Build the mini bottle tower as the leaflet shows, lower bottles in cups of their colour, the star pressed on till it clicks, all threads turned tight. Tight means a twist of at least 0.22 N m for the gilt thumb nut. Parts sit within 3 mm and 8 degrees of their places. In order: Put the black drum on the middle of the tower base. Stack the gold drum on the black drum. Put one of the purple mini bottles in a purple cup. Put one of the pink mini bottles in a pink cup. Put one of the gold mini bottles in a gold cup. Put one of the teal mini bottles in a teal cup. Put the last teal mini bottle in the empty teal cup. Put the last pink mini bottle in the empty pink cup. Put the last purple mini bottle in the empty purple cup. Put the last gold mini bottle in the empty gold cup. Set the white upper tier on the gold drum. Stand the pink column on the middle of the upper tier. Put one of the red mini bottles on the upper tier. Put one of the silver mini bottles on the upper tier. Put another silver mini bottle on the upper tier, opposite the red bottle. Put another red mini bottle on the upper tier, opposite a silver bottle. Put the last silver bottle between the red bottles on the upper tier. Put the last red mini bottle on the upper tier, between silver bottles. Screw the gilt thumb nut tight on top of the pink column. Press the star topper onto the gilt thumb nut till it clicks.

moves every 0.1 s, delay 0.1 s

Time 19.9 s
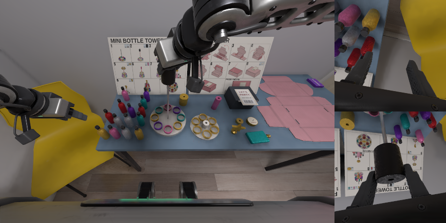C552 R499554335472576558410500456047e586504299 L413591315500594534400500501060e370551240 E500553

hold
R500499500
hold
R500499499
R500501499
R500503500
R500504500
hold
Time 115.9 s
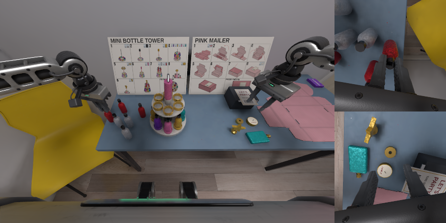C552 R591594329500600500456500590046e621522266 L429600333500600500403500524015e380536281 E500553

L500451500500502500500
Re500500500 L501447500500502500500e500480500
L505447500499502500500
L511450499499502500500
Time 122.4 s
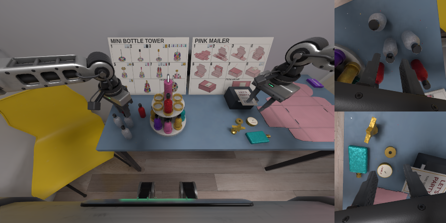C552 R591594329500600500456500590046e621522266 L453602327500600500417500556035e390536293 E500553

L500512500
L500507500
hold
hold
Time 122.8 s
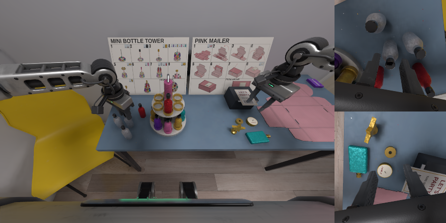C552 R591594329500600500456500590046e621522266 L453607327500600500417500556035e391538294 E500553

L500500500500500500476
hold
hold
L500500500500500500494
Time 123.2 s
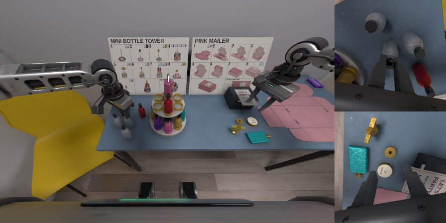C552 R591594329500600500456500590046e621522266 L453607327500600500417500556014e391538294 E500553

L500499500
L500493500
L500485500500500500504
L500472500
L500460500
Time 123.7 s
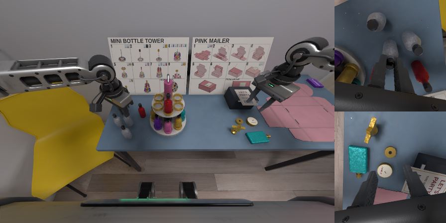C552 R591594329500600500456500590046e621522266 L453600327500600500417500556015e390536293 E500553

Re500501500 L501451500e498477499
L501448500e501476500
L504448500e504477502
L510450500e508477505
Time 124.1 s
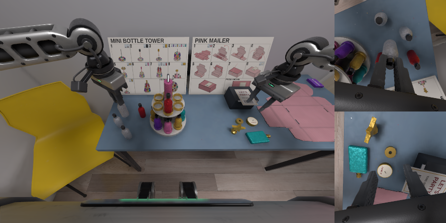C552 R591594329500600500456500590046e621522266 L454578327500600500417500556015e390526293 E500553

L523457501
L536466502
L546480503
L551492502
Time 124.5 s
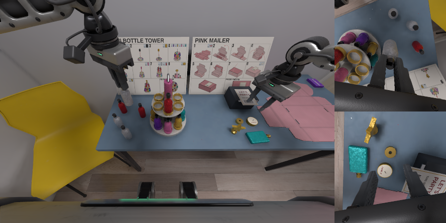C552 R591594329500600500456500590046e621522266 L467564328499600500417500556015e401518301 E500553

L551498502
L547500502
L536503501
L523506500
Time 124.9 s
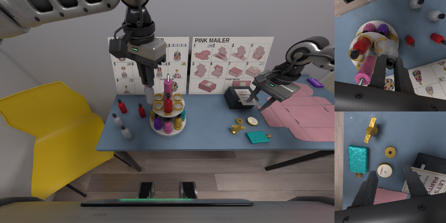C552 R591594329500600500456500590046e621522266 L487564328499600500417499556015e418517309 E500553

L511509501
L503510501
L500507500
hold
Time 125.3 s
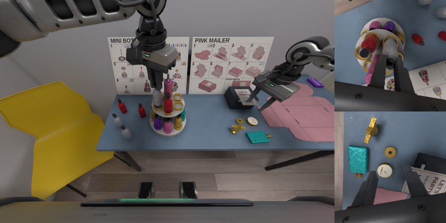C552 R591594329500600500456500590046e621522266 L490567328500600500417500556015e420518310 E500553

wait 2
L499501500
L499503500e498498499
L500506500
L500506500
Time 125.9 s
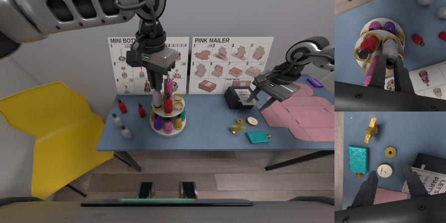C552 R591594329500600500456500590046e621522266 L490568328500600500417500556015e420518310 E500553

L500508500
L500509500
L500507500
L500503500500500500517
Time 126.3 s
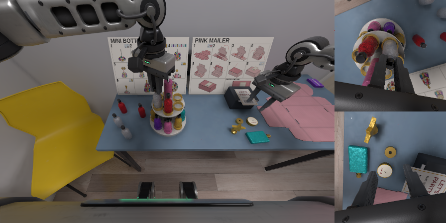C552 R591594329500600500456500590046e621522266 L490572328500600500417500556015e420520310 E500553

L500501500
hold
hold
L500499500
L500494500
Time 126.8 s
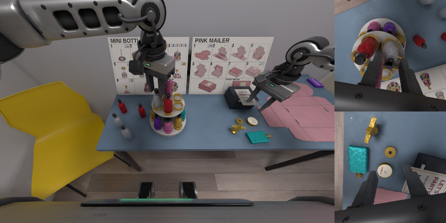C552 R591594329500600500456500590046e621522266 L490573328500600500417500556032e420520310 E500553

L499486499
L495476497
L489471495500499500503
L476478489500497500500
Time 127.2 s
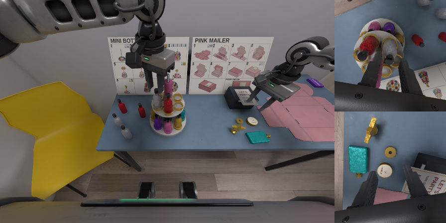C552 R591594329500600500456500590046e621522266 L489567328500600500417500556032e419518309 E500553

L464488483500496500500
L456496480500496500500
L453500478499496500500e455502473
L453508478499496500500
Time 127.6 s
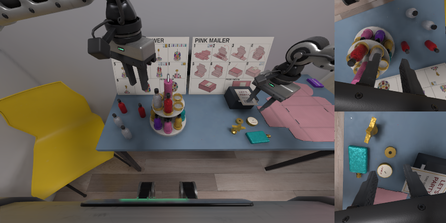C552 R591594329500600500456500590046e621522266 L472561320500600500414500551035e401516300 E500553

L456517479500496500500
L466531483500496501500
L477542489500496501500
L488550495499497500500
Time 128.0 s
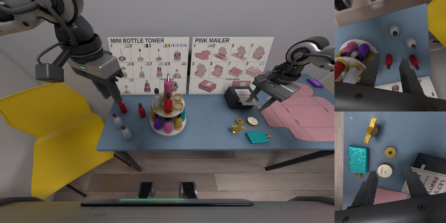C552 R591594329500600500456500590046e621522266 L456570313500600500411500546035e387523289 E500553

L495552498499497500500e495520497
L499550499500497500500
L501544500501497500500
L501533500
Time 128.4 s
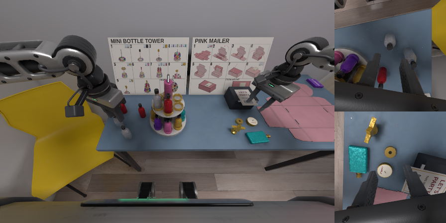C552 R591594329500600500456500590046e621523266 L453592312500600500409500542035e385533289 E500553

L500520500
L500509500500500500500
hold
hold
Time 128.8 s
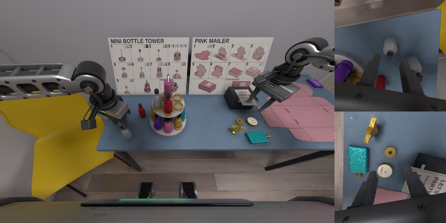C552 R591594329500600500456500590046e621522266 L454600312500600500409500541035e386535289 E500553

hold
L499504500
L499510500
L500514500
L501515500
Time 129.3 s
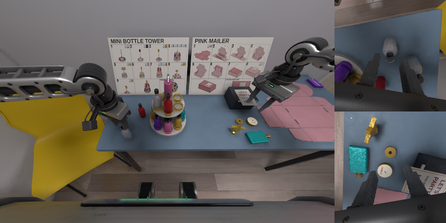C552 R591594329500600500456500590046e621522266 L453603312500600500409500541035e386537289 E500553

L500511500
L500507500
hold
L500501500
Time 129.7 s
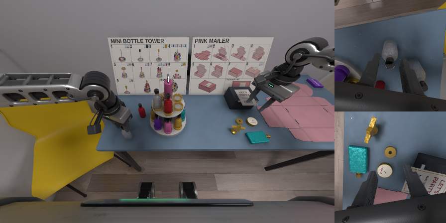C552 R591594329500600500456500590046e621522266 L454607312500600500409500541035e386538289 E500553

L500500500500500500476
hold
hold
L500500500500500500494
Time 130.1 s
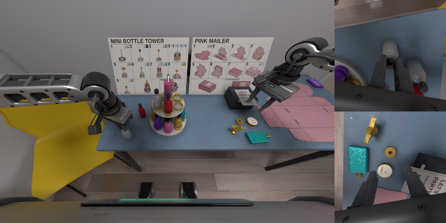C552 R591594329500600500456500590046e621522266 L453607312500600500409500541015e386538289 E500553

L500499500
L500494500500500500504
L500485500
L500472500
L500460500
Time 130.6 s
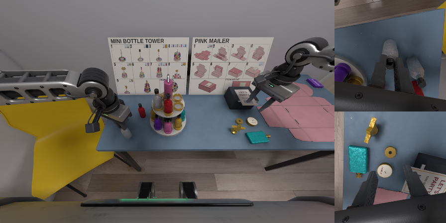C552 R591594329500600500456500590046e621522266 L453601312500600500409500541015e386536289 E500553

Re500501500 L500452500e498477498
L500449501e500475499
L503448503e503477502
L507450506e509478507
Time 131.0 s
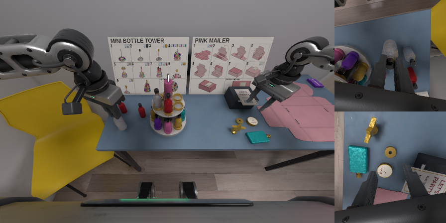C552 R591594329500600500456500590046e621522266 L454579312500600500409500541015e386526288 E500553

L517457515e518479516
L526466523e528482524
L534479530e535488529
L538491534e539492529
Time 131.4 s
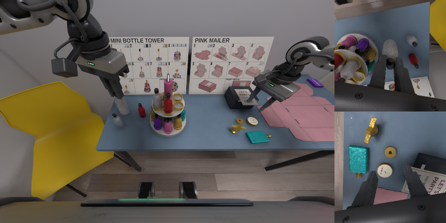C552 R591594329500600500456500590046e621522266 L464564321500600500409500541015e397518297 E500553

L539498535e541496527
L539500536e543498524
L539502536e544499521
L540502535e546499518
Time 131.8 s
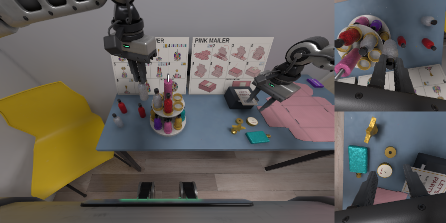C552 R591594329500600500456500590046e621522266 L481563336500600499409500541015e416517308 E500553

L541501530
L540502523
L531504514
L521506506
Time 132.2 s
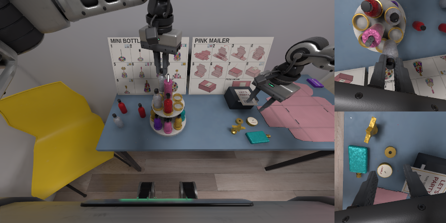C552 R591594329500600500456500590046e621522266 L497564345499600499409500541015e434517312 E500553

L510509502
L503511501
L500508500
hold
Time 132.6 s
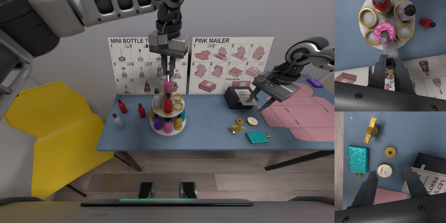C552 R591594329500600500456500590046e621522266 L500568345500600500409500541015e436519313 E500553

hold
L500502500
L500504500499500500500
L500505500
L500506500
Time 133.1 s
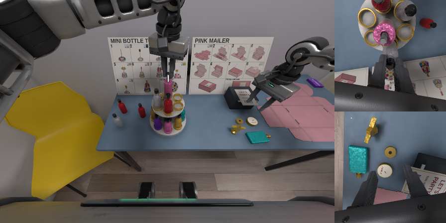C552 R591594329500600500456500590046e621522266 L500569345500600499409500541015e436520313 E500553

L500508500
L500509500
L500507500
L500504500500500501517
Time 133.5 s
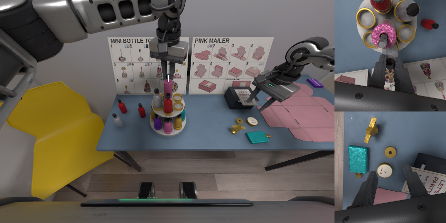C552 R591594329500600500456500590046e621522266 L500572345500600499409500541015e436521313 E500553

hold
hold
hold
L500499500
L500494500
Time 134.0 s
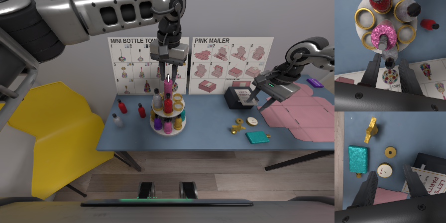C552 R591594329500600500456500590046e621522266 L500573345499600499409499541032e437521313 E500553

L499487500500500499500
L495477499
L489472498500500500503
L479477497
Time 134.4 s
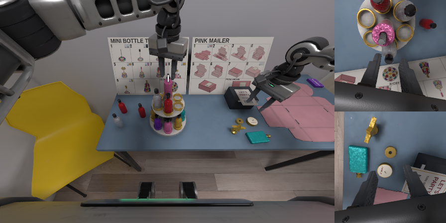C552 R591594329500600500456500590046e621522266 L499566345500600499409500541032e435517312 E500553

L468487496
L458495495
L453501494
L454511493
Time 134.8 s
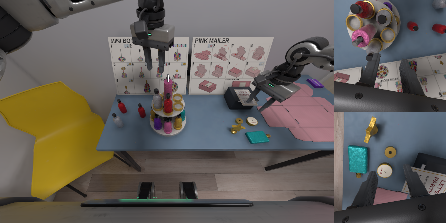C552 R591594329500600500456500590046e621522266 L487561344500600499409500541035e424516310 E500553

L458522494500500500500e461509485
L469534496
L481543497
L491549499500500500500
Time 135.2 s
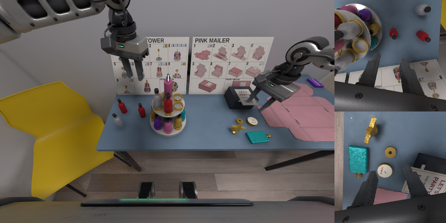C552 R591594329500600500456500590046e621522266 L468572342500600500409500541035e406523305 E500553

L497550500
L500548500
L501542500
L500530500
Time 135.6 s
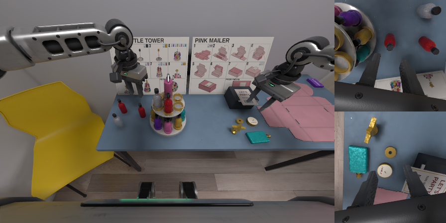C552 R591594329500600500456500590046e621522266 L467592342500600500409500541035e405532305 E500553

L500518499
L500508500
hold
hold
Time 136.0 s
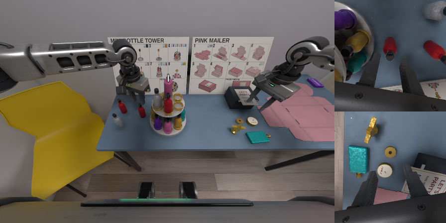C552 R591594329500600500456500590046e621522266 L467599341500600500409500541035e406535305 E500553

hold
L500504500
L500509500
L500514500
L500515500
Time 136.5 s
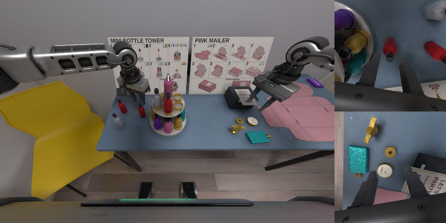C552 R591594329500600500456500590046e621522266 L467601341500600500409500541035e406536305 E500553

L500512500
L500507500
hold
hold
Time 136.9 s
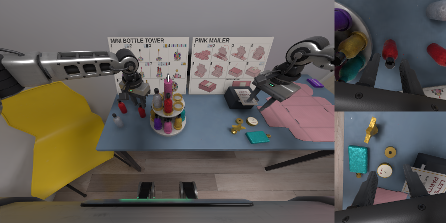C552 R591594329500600500456500590046e621522266 L467606341500600500409500541035e406538305 E500553

L500500500500500500476
hold
hold
L500500500500500500494
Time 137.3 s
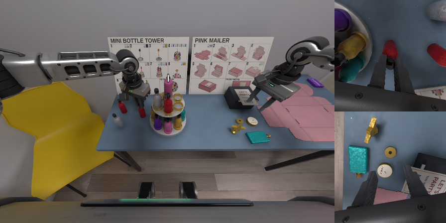C552 R591594329500600500456500590046e621522266 L467606341500600500409500541015e406538305 E500553

L500499500
L500493500
L500484500500500500504
L500471501
L500459501
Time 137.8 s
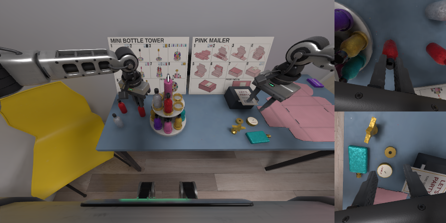C552 R591594329500600500456500590046e621522266 L467602341500600500409500541015e406535305 E500553

L500450500
L500446499e500473499
L501445500e502472499
L501445501e504473499
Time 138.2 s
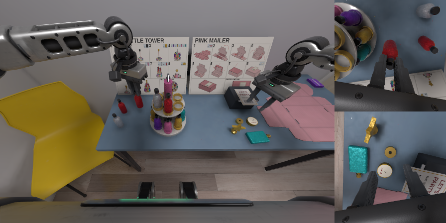C552 R591594329500600500456500590046e621522266 L467580342500600500409500541015e405524304 E500553

L500446500
L501446500
L507448501
L516451504
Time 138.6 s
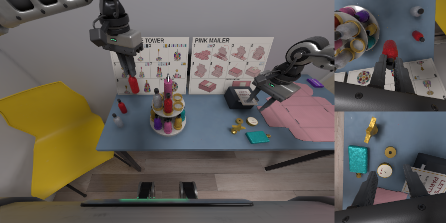C552 R591594329500600500456500590046e621522266 L467557342500600500409500541015e409514304 E500553

L530462506
L542474508
L548487509
L550496509
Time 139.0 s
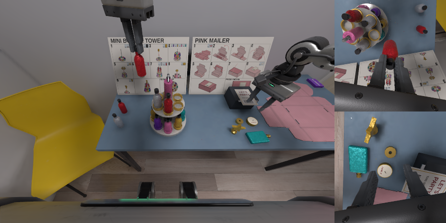C552 R591594329500600500456500590046e621522266 L479543344500600499409500541015e420508307 E500553

L551500505
L550501499
L543504489e533496500
L533511483
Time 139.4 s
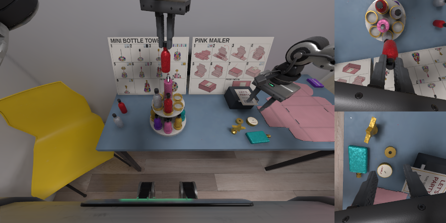C552 R591594329500600500456500590046e621522266 L501542345499600499409500541015e441507310 E500553

L519525486
R500500500 L509539493
L502545498
L500543499
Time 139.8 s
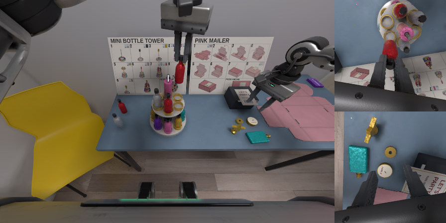C552 R591594329500600500456500590046e621522266 L510552340500600500409500541015e445510311 E500553

L500532500
L500520500
L500509500
hold
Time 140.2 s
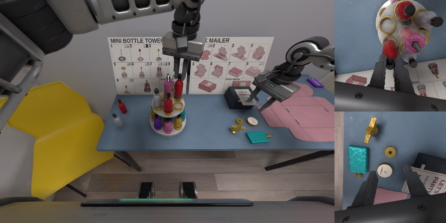C552 R591594329500600500456500590046e621522266 L510567339500600500409500541015e444517313 E500553

hold
L499501500
L499504499
L500506499
L500507500
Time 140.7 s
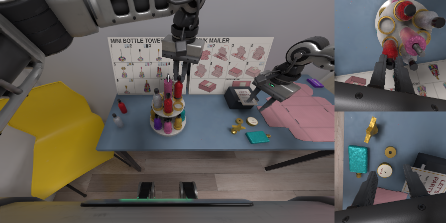C552 R591594329500600500456500590046e621522266 L510569339500600500409500541015e443518313 E500553

L500508500
L500508500
L500506500
L500504500500500501517
